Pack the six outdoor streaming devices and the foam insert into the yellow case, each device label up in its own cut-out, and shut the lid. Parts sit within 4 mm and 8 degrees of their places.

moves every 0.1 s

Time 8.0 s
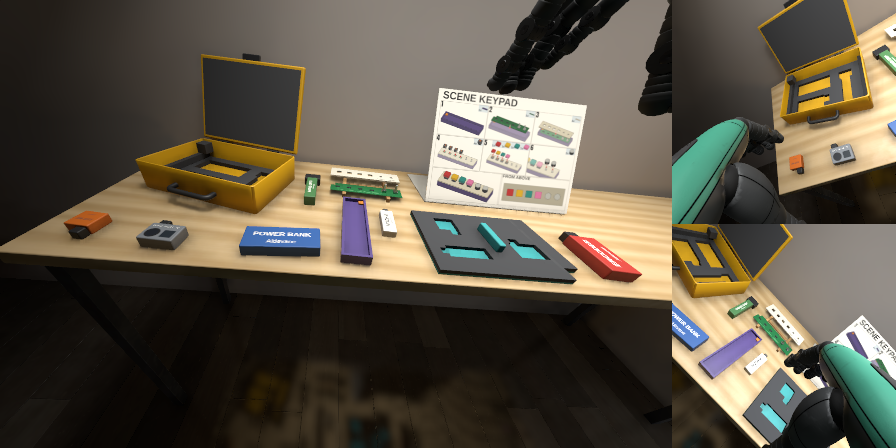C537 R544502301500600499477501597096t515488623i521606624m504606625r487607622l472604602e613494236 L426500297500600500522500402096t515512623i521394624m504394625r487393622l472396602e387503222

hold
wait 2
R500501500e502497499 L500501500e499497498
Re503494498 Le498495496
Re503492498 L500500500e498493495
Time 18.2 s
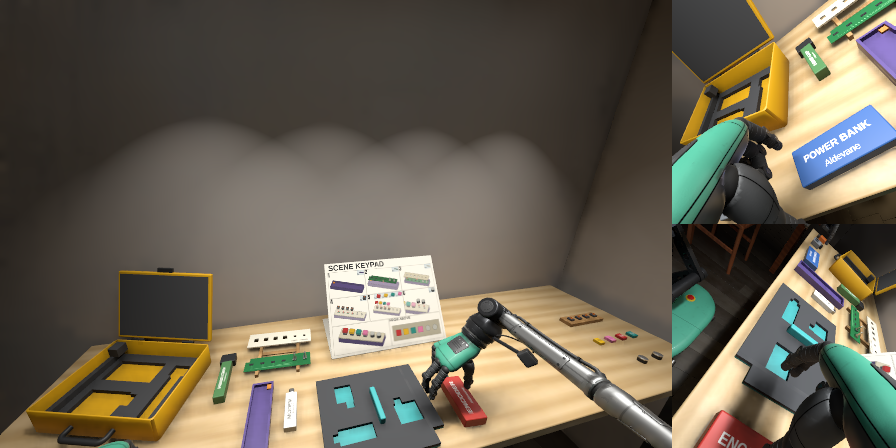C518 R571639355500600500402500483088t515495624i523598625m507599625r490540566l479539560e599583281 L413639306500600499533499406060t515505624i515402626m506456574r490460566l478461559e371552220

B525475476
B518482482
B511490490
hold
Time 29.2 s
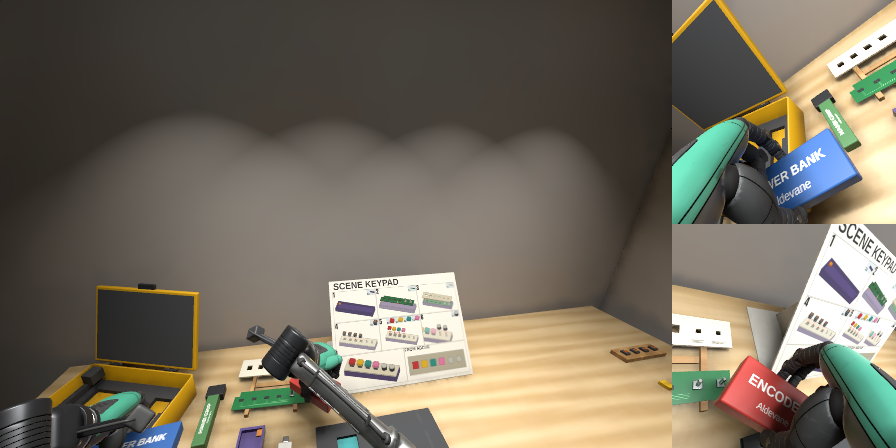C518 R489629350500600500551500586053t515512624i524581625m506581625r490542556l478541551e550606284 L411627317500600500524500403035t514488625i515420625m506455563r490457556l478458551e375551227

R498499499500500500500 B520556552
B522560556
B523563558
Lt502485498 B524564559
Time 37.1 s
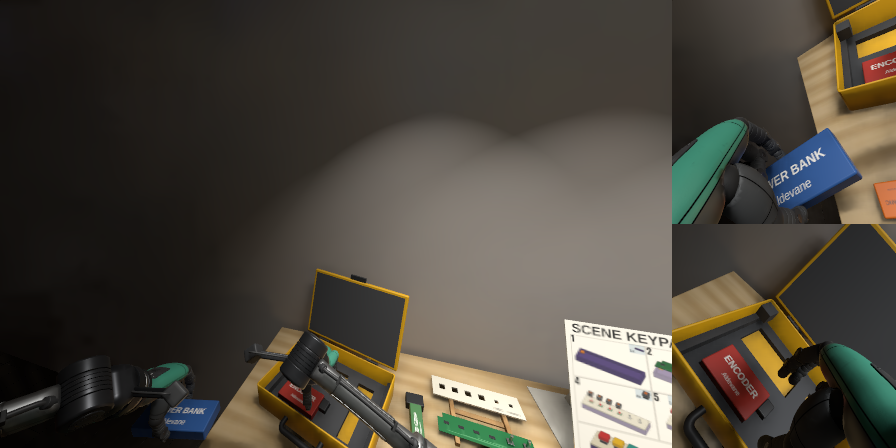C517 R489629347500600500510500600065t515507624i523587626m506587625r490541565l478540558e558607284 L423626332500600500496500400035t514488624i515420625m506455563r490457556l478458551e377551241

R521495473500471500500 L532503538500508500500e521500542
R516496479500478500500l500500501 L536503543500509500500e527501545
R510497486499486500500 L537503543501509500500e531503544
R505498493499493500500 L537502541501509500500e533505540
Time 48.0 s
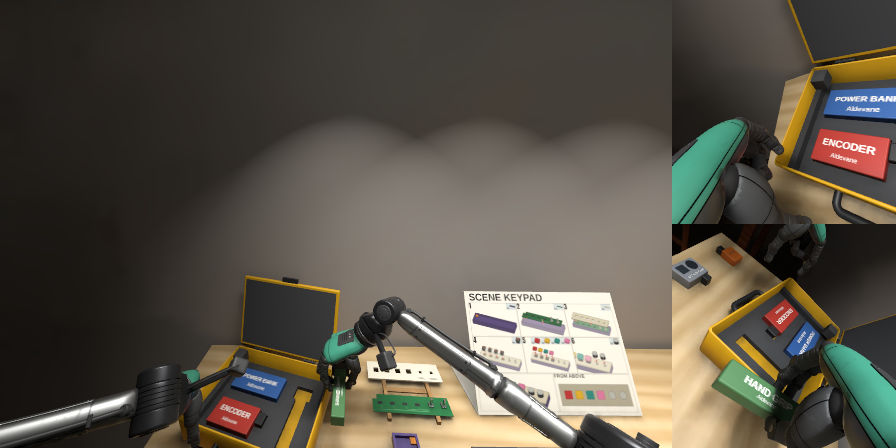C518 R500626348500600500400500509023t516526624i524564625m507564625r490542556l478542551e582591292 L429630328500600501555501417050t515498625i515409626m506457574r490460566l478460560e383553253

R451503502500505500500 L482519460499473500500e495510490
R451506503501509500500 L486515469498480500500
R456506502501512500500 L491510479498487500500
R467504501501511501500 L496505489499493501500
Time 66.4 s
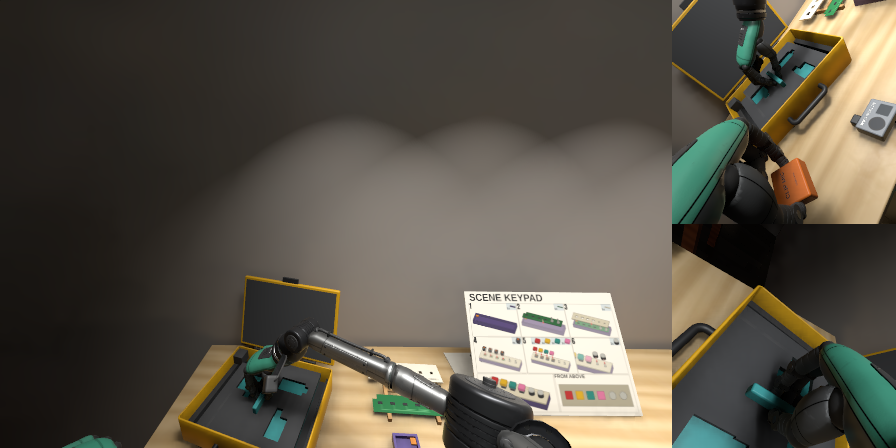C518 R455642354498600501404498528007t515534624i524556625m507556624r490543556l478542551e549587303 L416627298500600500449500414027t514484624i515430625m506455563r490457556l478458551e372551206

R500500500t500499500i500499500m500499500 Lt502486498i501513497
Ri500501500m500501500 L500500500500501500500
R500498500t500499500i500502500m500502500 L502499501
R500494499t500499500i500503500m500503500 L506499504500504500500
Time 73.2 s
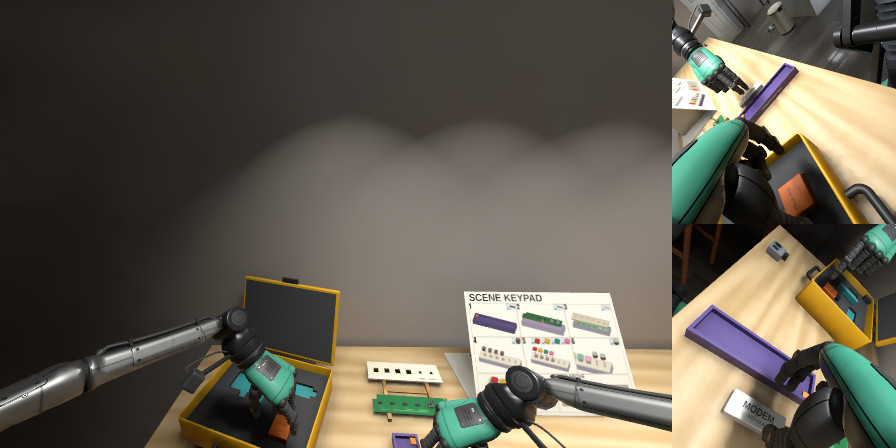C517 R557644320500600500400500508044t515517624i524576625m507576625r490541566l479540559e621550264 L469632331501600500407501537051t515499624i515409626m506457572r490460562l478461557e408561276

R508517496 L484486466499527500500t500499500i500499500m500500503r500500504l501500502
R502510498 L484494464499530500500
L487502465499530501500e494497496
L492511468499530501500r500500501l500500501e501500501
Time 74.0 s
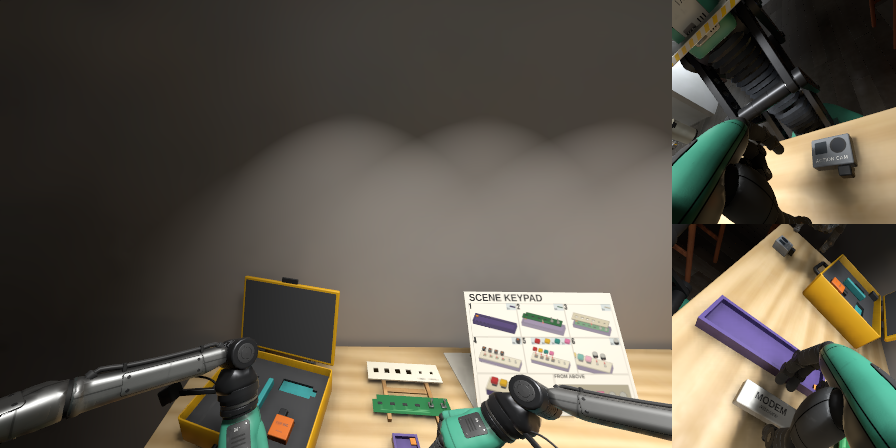C518 R558647319500600500400500508044t515517624i524576625m507576625r490541566l479540559e621552264 L460638303500600500469500595050t515498624i515409626m506457574r490460566l478461559e404560273

L484511470500529501500e495498497
L485512475499525500500
L487516480499519500500
L492517488500512501500
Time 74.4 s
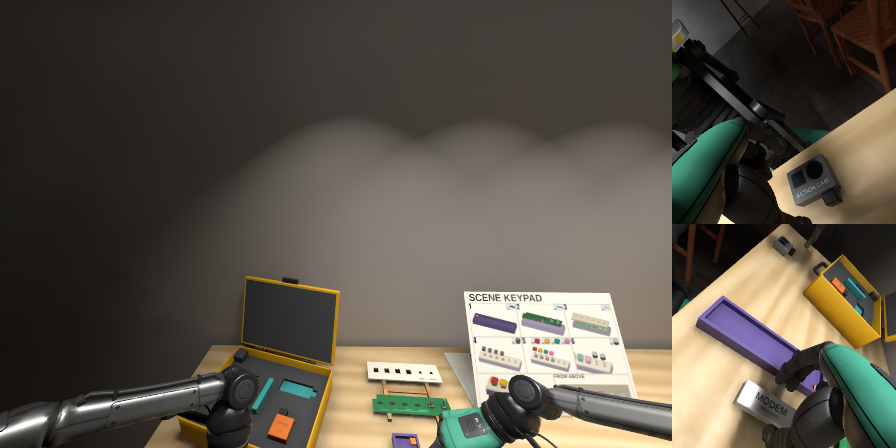C517 R558647319500600500400500508044t515517624i524576625m507576625r490541566l479540559e621552264 L454644294500600500503500600050t515498624i515409626m506457574r490460566l478461559e402560272

L496514494500506501500
L499508498
hold
hold
hold
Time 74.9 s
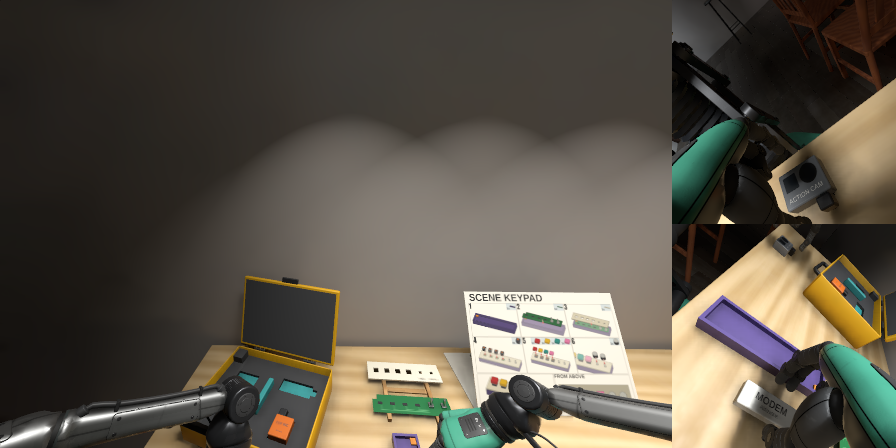C517 R558647319500600500400500508044t515517624i524576625m506576625r490541566l479540559e621552264 L454647293500600500506500600050t515498624i515409626m506457574r490460566l478461559e402562272

R499507501500499500500t500505500i500495500m500496500 L500507500t500495500i500504500
R498515501 L500514501500499499500
R498516501t500505500i500495500m500496500 L500516500i500504500
R499512501t500504500i500494500m500496500 L499513500t500496500i500504500
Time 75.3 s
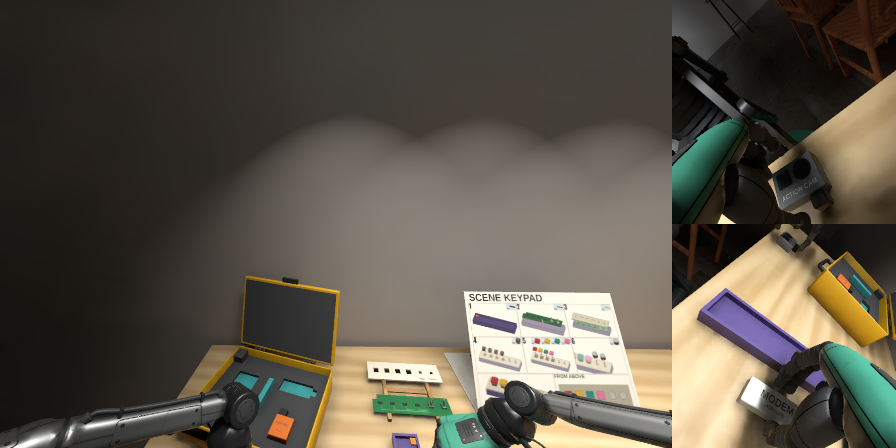C518 R558652320500600499400500507035t515522624i524571625m506573625r490541566l479540559e620556265 L454652293500600500505500600044t515494624i515413626m506457574r490460566l478461559e403565272

R499506500t500504500i500495500m500496500 L499508500t500496500i500504500
R500502499t500504500i500494500m500496501 Lt500496500i500504500
Rt500505500i500497500m500496501 Lt500496500i500504500
Rt500499500i500499500m500495500 Lt500496500i500505500
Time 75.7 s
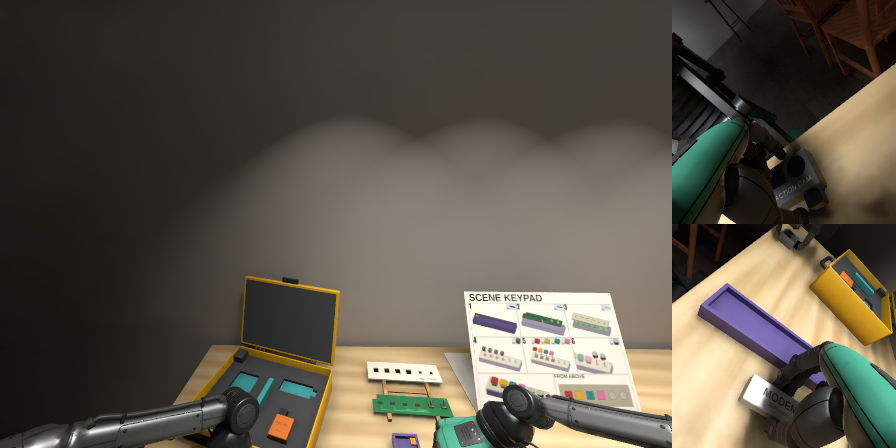C517 R557654320500600500400500507027t515525625i524567626m506568626r490541566l479540559e620557266 L453654293500600500505500600037t515489624i515418626m506457574r490460566l478461559e404566272

Rt500502499i499498499m500499499 Li500505500
Rt501507499i499495499m500498499r500500499 Lt500497500i500505500
R500500500t501513497i499494498m500496498r500500497l500500498 Lt500496500i500505500
Rt501516496i499492498m500494498 Lt500496500i499505500
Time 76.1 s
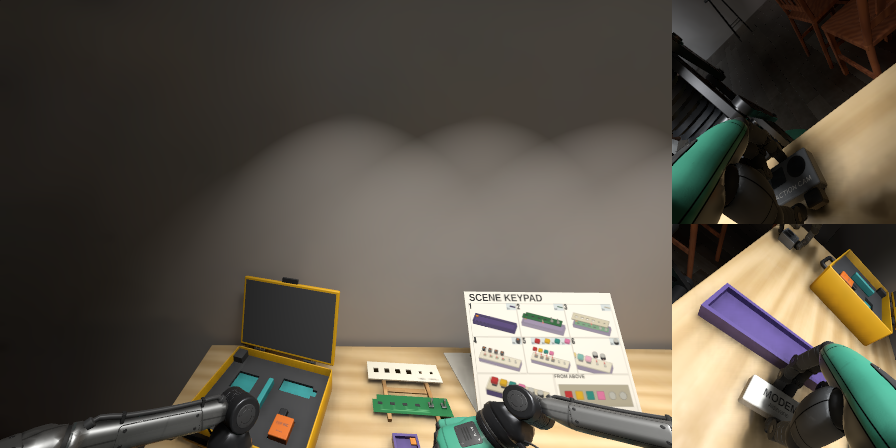C517 R557654320500600500400500507026t515525625i524566626m507567625r490541565l479540559e620557266 L453654293500600500505500600030t515485624i515424626m506457574r490460566l478461559e404566272

Rr500500497l501500497 Lt501496500i500506500
Rt501514497m499494498r500500497 Lt500496500i500506500
Rl501501498 Lt500499500i500503500
Rr500500497l500500498 Lt501493499i501507498m500500499r500500499l501500499
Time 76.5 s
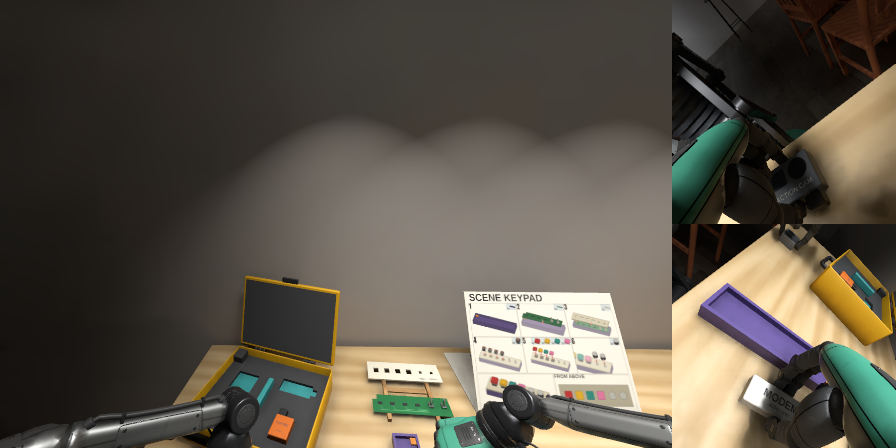C517 R557654320500600500400500507025t514526624i524566625m506567625r490540561l479540555e620557266 L453654293500600500505500600026t515483625i515427626m506457574r490460566l478461559e404566272

R500499500 L500499500t501488498i502512497m500500497r500500497l501500497
R500495500r500501497l500500498 L500495500t501486498i502513497e500494502
R499489500 L500489500i501514497m500500497r500500497l501500497
R498479501501501500500r500501498l500501498 L499479501500498500500m500500497r500500497
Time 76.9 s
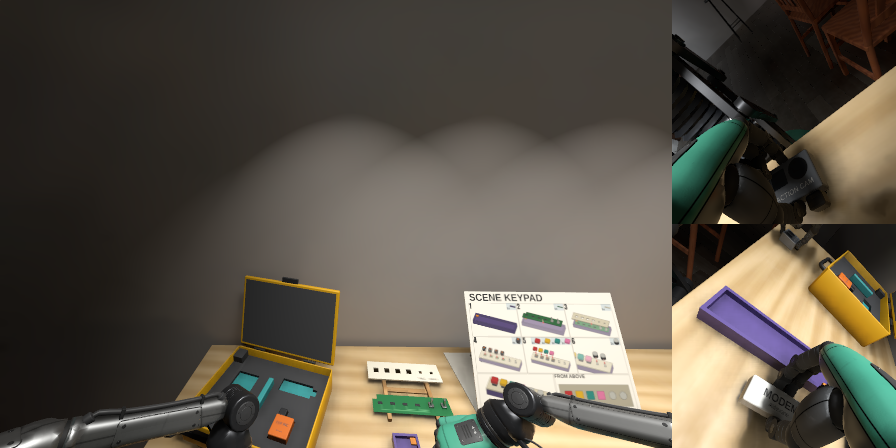C518 R557652320500600500400500507025t514526624i524566625m506567625r490541558l479540553e620556265 L453652293500600500505500600025t515482624i515428625m506457571r490460563l479461556e403564272

R494470502501504500500 L496471503500495500500m500500497r500500497l500500498
R483465505500511501500 L490469508500489500500m500500497r500500497l500500498
R472466508500517501500r500501499l500501499 L484472513500482500500
R464470510500522500500 L479477517500477500500t501486497m500500497r500499497l500499498e484489488
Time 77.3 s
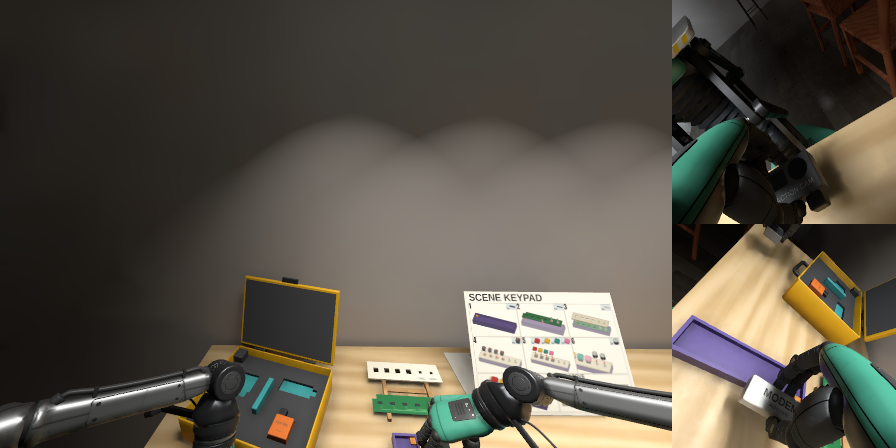C517 R551639322500600500402500522025t514526624i524566625m506567625r490542557l478541552e621549264 L450640296500600500489500599025t515482625i515428625m506457567r490460560l479461554e397559269

R459474512500524500500 L476482520500474500500e485491488
R457479515500526501500 L475484521500473500500e486493488
R456484518500527501500 L476485521500472500500m500499498r499499499l500499499e487495488
R455489522500528501500e483541525 L476487522500471500500e488497487
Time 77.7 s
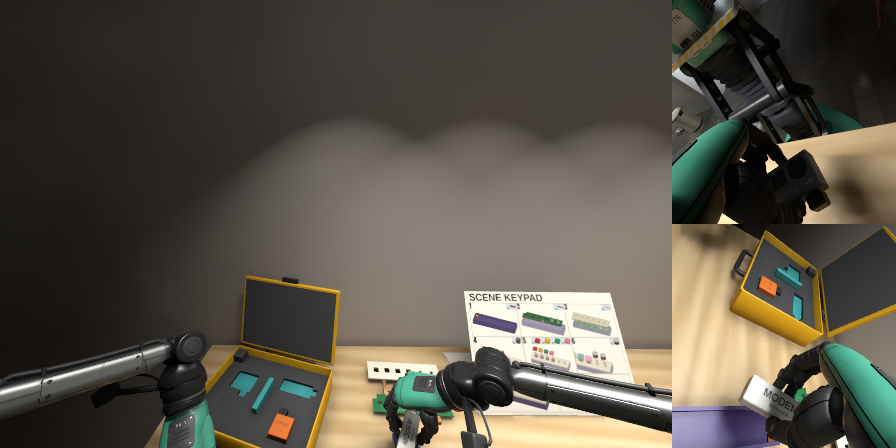C518 R533630328500600500417500555025t514526624i524566625m506567625r490542556l478542551e619557268 L439633305500600500451500587025t515482624i515428625m506456564r490459557l479459552e391555263

R454495527500528500500 L475492522500470500500e489499487
R452499530501529500500 L475497521500469500500t500487498m500499499r500499499l500499499e490500488
R451500530501530500500 L476500521500469500500e491501488
R451502529501530500500 L476501522500469500500e493502490
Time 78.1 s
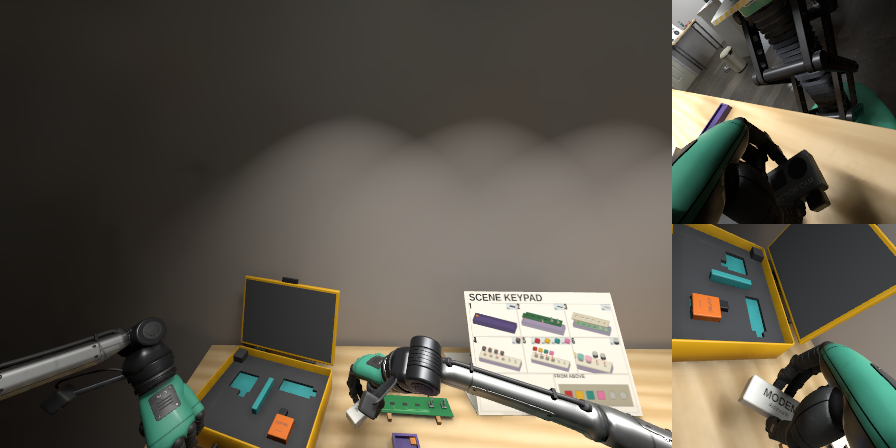C518 R513628340499600500447500585025t514526624i524566625m506567625r490542556l478542551e604579282 L429631315500600499418500557025t515482624i515428625m506455563r490458556l478458551e387555259

R450503526501530499500 L475499523501470500500e493502490
R448503524500531499500 L473496526501470500500e495500493
R447504522500531499500 L471494527501469500500e496499496
R448504521501530499500 L471492529500469500500
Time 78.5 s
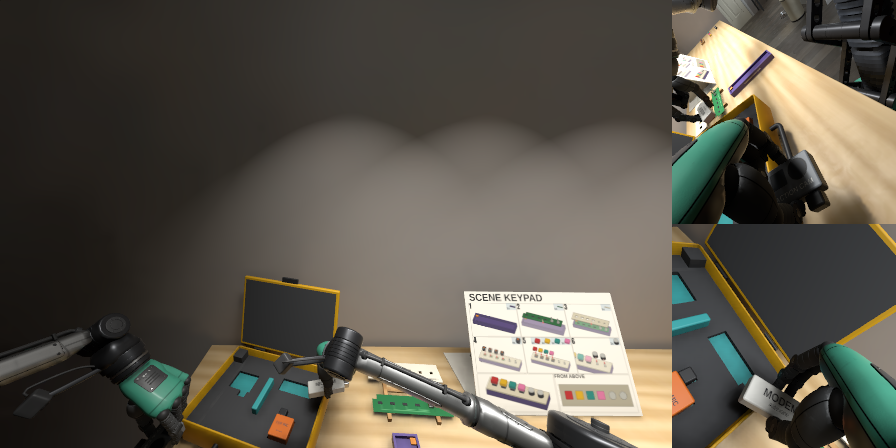C517 R492629351499600499489500599025t514526624i524566625m506567625r490542556l478542551e574593294 L417630326500600499401500514025t515482624i515428625m506455563r490458556l478458551e385556256

R450504519501528499500 L472492528500471500500
R458504515501524499500 L477493523501476501500
R470503510500517499500 L484494516501483501500
R484502505500510499500 L491496509501490500500
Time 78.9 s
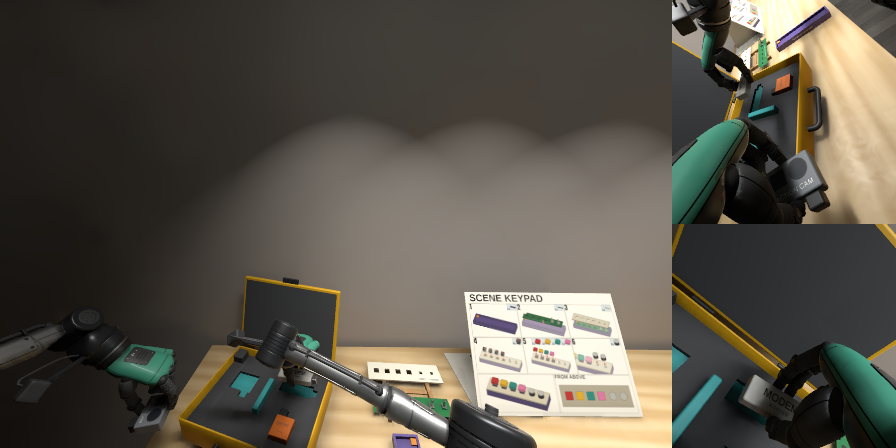C517 R475631358500600500523500597025t514526624i524566625m506567625r490542556l478542551e547593298 L407628336500600499402500479025t515482624i515428625m506455563r490458556l478458551e386556255

L497497504
R500501499
L501499500500500501500
hold
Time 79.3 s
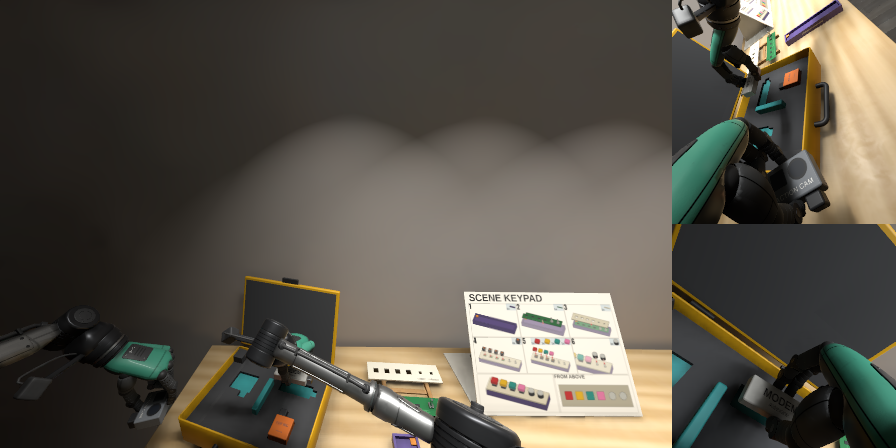C517 R473631359501600500527500596025t514526624i524566625m506567625r490542556l478542551e543593298 L406627337500600500403500475025t515482624i515428625m506455563r490458556l478458551e385556255

hold
hold
hold
L501498499
hold
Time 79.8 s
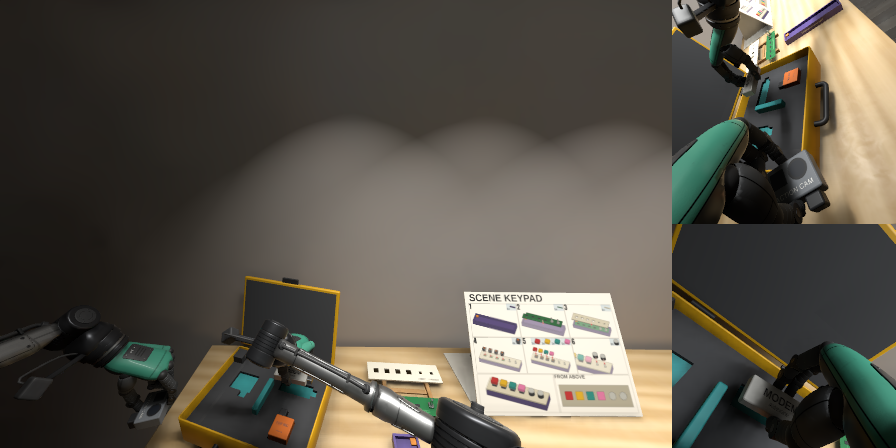C517 R473631359501600500527500596025t514526624i524566625m506567625r490542556l478542551e543593298 L406627337500600500403500475025t515482624i515428625m506455563r490458556l478458551e385556255

hold
hold
R502504502500501501500
R504509504499502501500
R505516505496502501500
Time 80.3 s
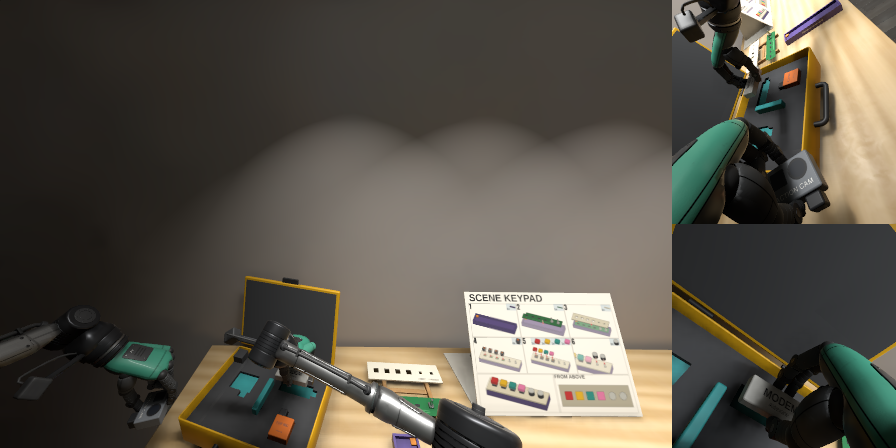C517 R474633360500600499528501596025t514526624i524566625m506567625r490542556l478542551e544593298 L406627337500600500403500475025t515482624i515428625m506455563r490458556l478458551e385556255

R505519504494501500500
R503516503493501499500
R501510501494500499500
hold
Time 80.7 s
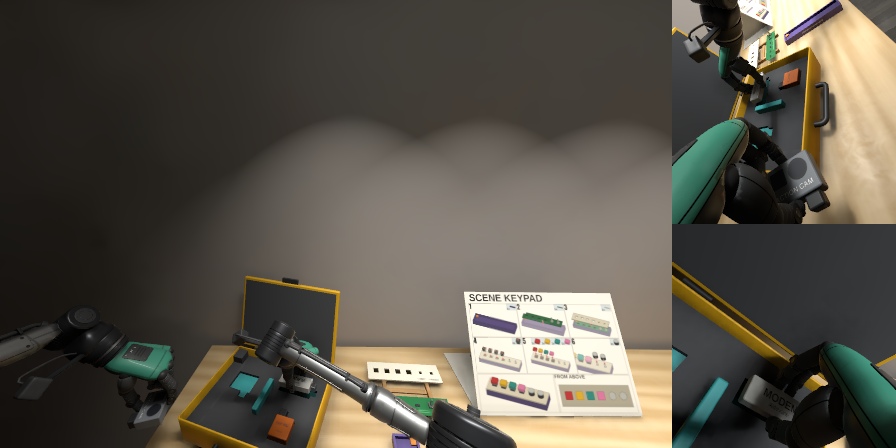C517 R475640361501599490529509595025t514526624i524566625m506567625r490542556l478542551e541593298 L406627337500600500403500475025t515482624i515428625m506455563r490458556l478458551e385556255

R500501500
L501499500
hold
hold
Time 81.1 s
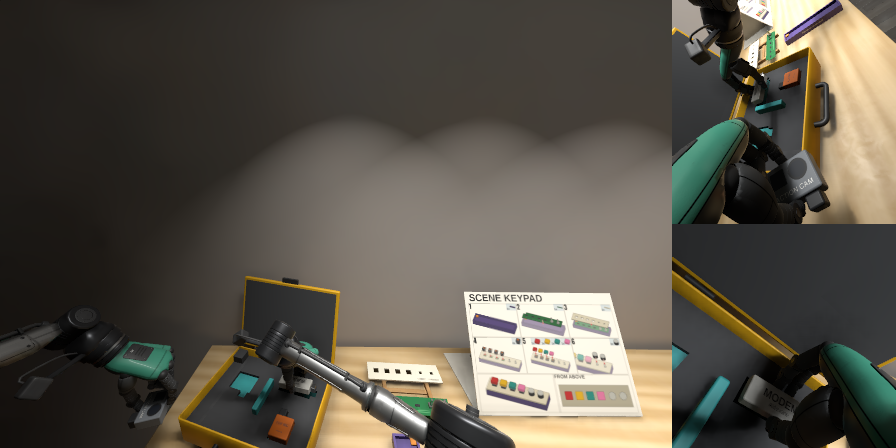C517 R475640361501599489529510595025t514526624i524566625m506567625r490542556l478542551e541593298 L406627337500600500403500475025t515482624i515428625m506455563r490458556l478458551e385556255

R501500500
R501501500
R501503499
R501503499
R500502500
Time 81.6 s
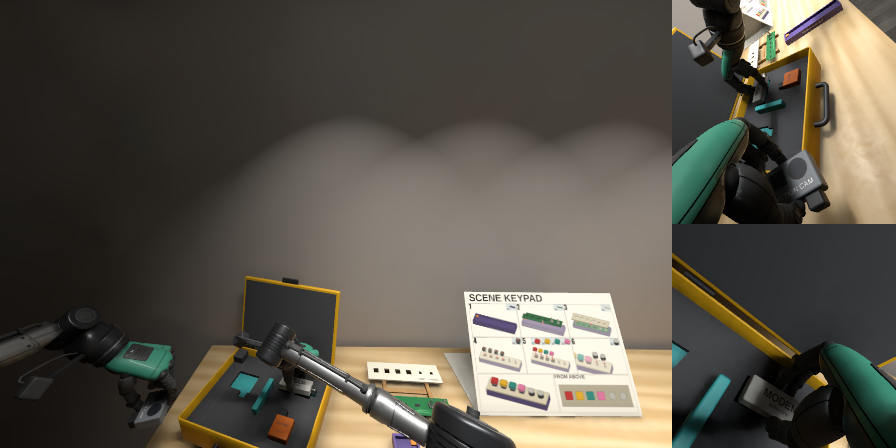C517 R475641361501599489529510595025t514526624i524566625m506567625r490542556l478542551e541593297 L406627337500600500403500475025t515482624i515428625m506455563r490458556l478458551e385556255

R500502501
R499501501
R499501501502500500500
R500501500505500501500
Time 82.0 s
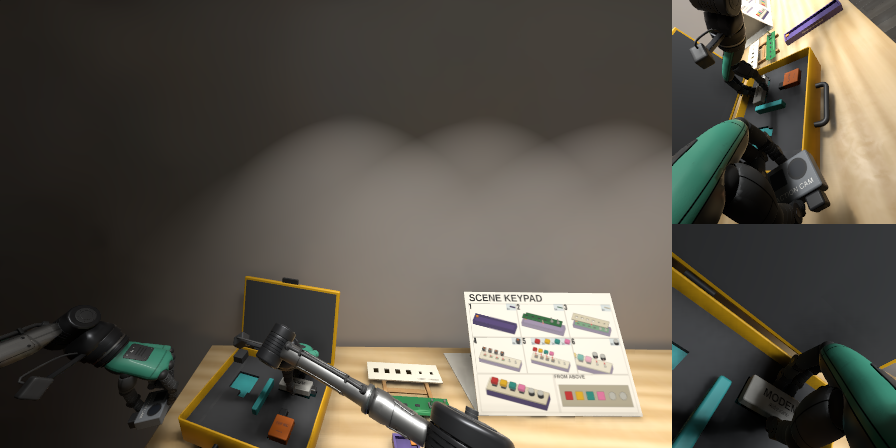C517 R475642361501600491529509595025t514526624i524566625m506567625r490542556l478542551e541594297 L406627337500600500403500475025t515482624i515428625m506455563r490458556l478458551e385556255

R501503498506500501500e509504499
R501503497506500501500
R500502497505500501500
hold
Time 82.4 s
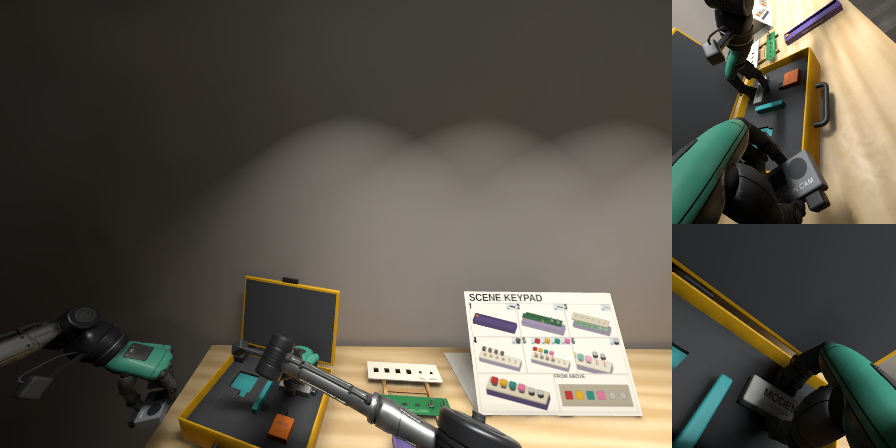C517 R475643361499600499529501596025t514526624i524566625m506567625r490542556l478542551e544595297 L406627337500600500403500475025t515482624i515428625m506455563r490458556l478458551e385556255

hold
hold
hold
Rt501507498i500496499m500497499
R501500500t501500500i500499500m500499500
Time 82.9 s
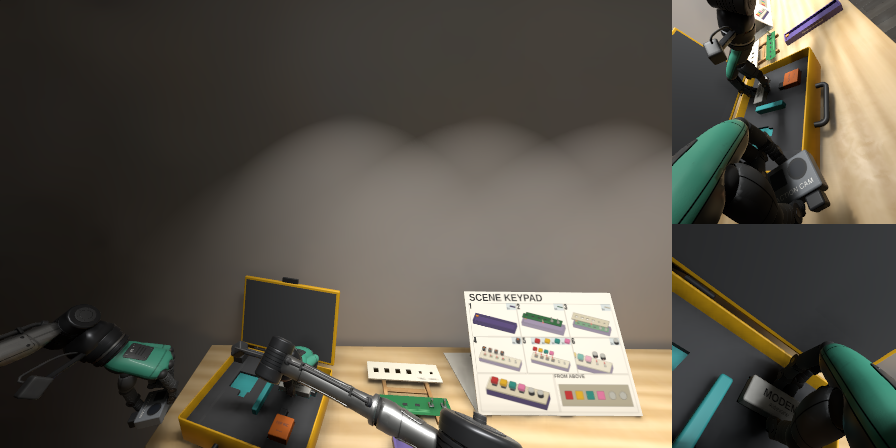C518 R475643361499600499529501596026t514526624i524566626m506567625r490542556l478542551e544595296 L406627337500600500403500475025t515482624i515428625m506455563r490458556l478458551e385556255

Rt500499500i500501500m500501500 L501499500500499500500
Rt500499500i500502500m500502500 L502499501500498500500
R500498500t500498500i500503500m500503500 L506498505500495500500
R500495500t500497500i500503500m500503500 L511498509500490500500e500495501
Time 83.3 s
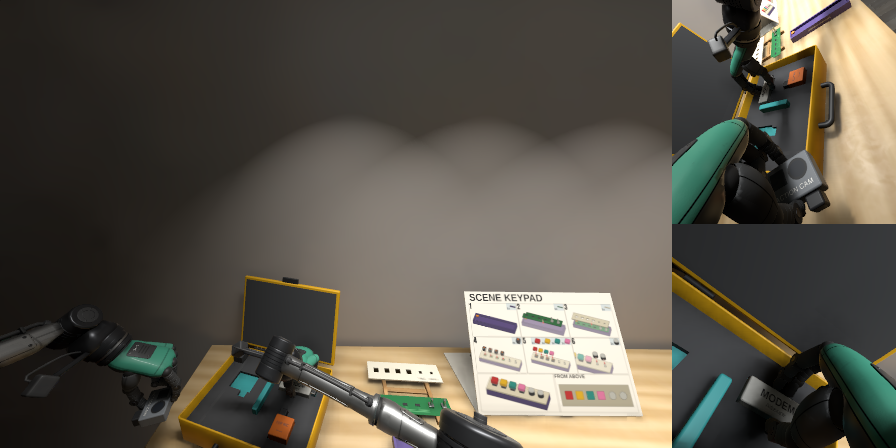C518 R475643361499600499529501596031t514523624i524569626m506570625r490542556l478542551e544595296 L408627339500600500405500470025t515482624i515428625m506455563r490458556l478458551e385556255

R500487500t500493500i500507500m500506500r500499502l501498502 L520497514500483500500e499492500
R502479500t500495500r500498506l501498503 L528496519500476500500e500490502
R506470499l501498506 L535496523500472500500
R511463499 L538497525501470501500
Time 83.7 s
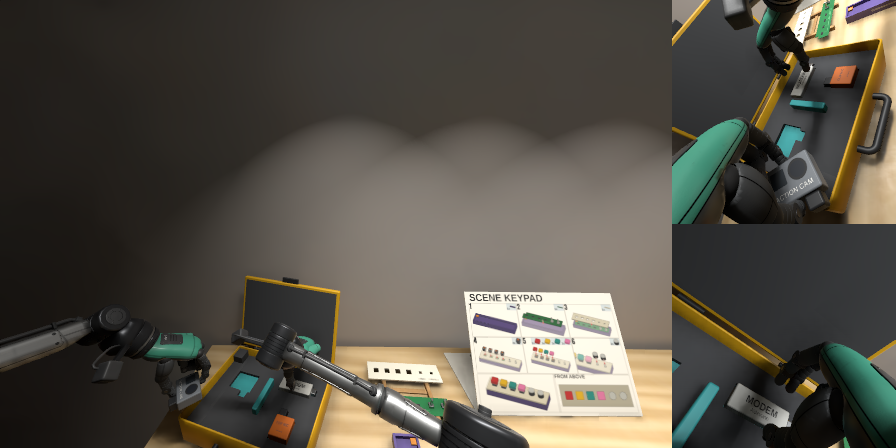C517 R477633361499600500529500596042t514518624i524575626m506575625r490540562l479539556e546594298 L421626347500600499421500438025t515482624i515428625m506455563r490458556l478458551e386552257

R519460498t501500500r500500502l500500503 L540501526501469501500
R525459497r500500502l500500502 L538504528501469501500e521478525
R528460497r500500502l500500502 L533508531501470501500
R527464497r500500502e522490506 L526510532502472501500e534485531
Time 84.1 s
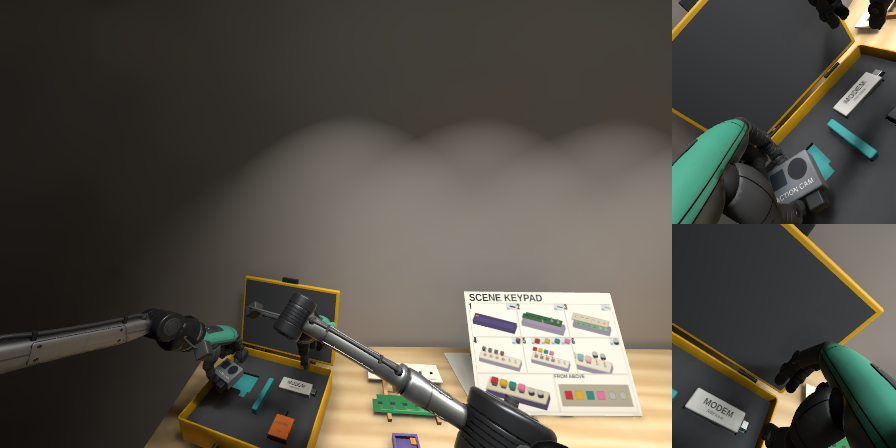C518 R487616359499600500529500596042t515518624i524575626m506575625r490540564l479539559e554591300 L435628359500600499455499411025t515482624i515428625m506455563r490458556l478458551e394544266

R521473498r500500502 L518509526502479500500e528496524
R514482499 L512506518502486500500e519501515
R506491499 L505503509501492501500e510501507
hold
